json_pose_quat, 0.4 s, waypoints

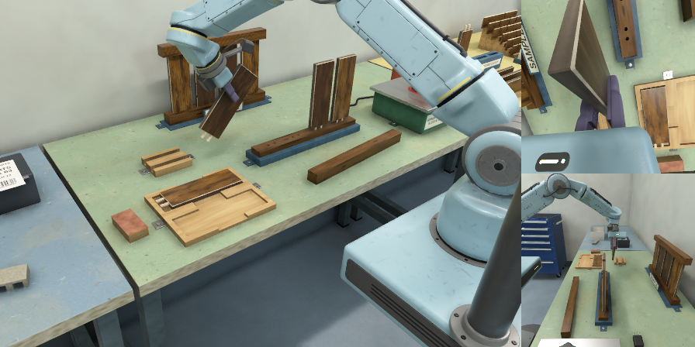R 642 136 169, -2 -53 -85, -100 2 2, 11. Base. Camera -206 688 592, 67 -51 -53, -59 -81 2
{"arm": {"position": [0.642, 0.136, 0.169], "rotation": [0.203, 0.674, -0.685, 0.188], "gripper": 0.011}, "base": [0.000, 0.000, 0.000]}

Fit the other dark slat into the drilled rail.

{"arm": {"position": [0.630, 0.033, 0.183], "rotation": [0.351, 0.614, -0.621, 0.338], "gripper": 0.000}}
